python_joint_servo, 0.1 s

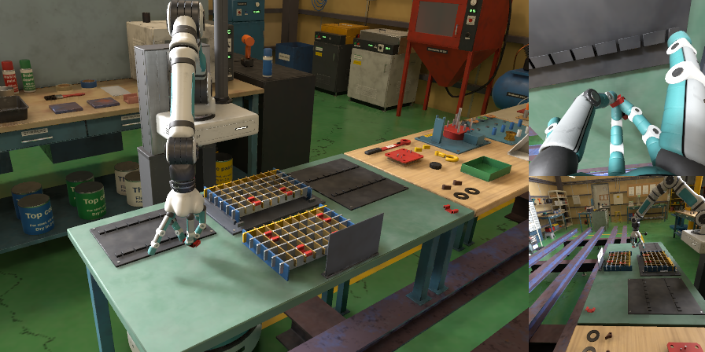R joints 32 39 100 1 41 -58, 528 -285 40, 0 1 -100, 90 43 1, 8, tips 0 -13 147, 101 -33 139, 7 9 147, -7 9 147, -101 -33 139. Torso joints 721. Base. Camera 1483 -751 703, -73 55 -41, 59 81 3
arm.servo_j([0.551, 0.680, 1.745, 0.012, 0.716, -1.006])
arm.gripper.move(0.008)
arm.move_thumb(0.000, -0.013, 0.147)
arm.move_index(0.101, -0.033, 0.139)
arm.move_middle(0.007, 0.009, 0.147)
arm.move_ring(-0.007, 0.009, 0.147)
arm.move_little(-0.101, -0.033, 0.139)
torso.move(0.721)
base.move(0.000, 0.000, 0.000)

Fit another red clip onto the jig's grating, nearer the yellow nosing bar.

arm.servo_j([0.551, 0.661, 1.745, 0.011, 0.737, -1.004])
arm.gripper.move(0.000)
arm.move_thumb(0.000, -0.008, 0.145)
arm.move_index(0.097, -0.032, 0.141)
arm.move_middle(0.005, 0.006, 0.145)
arm.move_ring(-0.004, 0.005, 0.145)
arm.move_little(-0.102, -0.033, 0.138)
